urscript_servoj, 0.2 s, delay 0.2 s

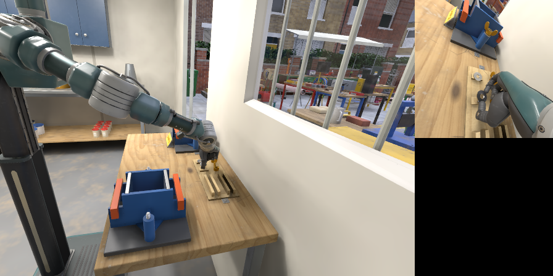R joints 68 33 -98 54 124 -40 -66, 638 -140 30, 0 0 -100, 43 90 0, 12, tips 17 28 107, 18 64 108, 6 45 63, -10 43 56, -22 42 51. Torso joints 828. Base. Camera 436 -885 478, 24 89 -38, 97 -24 6
servoj([1.1861, 0.5709, -1.7149, 0.9404, 2.1627, -0.6914, -1.1452])
rq_move(224)
set_thumb([0.017, 0.028, 0.107])
set_index([0.018, 0.064, 0.108])
set_middle([0.006, 0.045, 0.063])
set_ring([-0.010, 0.043, 0.056])
set_little([-0.022, 0.042, 0.051])
set_torso([0.828])
set_base([0.000, 0.000, 0.0000])

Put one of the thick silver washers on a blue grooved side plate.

servoj([1.3091, 0.7935, -1.8309, 1.2580, 2.0721, -0.5700, -0.8898])
rq_move(255)
set_thumb([0.017, 0.034, 0.104])
set_index([0.019, 0.056, 0.104])
set_middle([0.006, 0.044, 0.063])
set_little([-0.021, 0.041, 0.051])
set_torso([0.829])
set_base([0.000, 0.000, 0.0001])
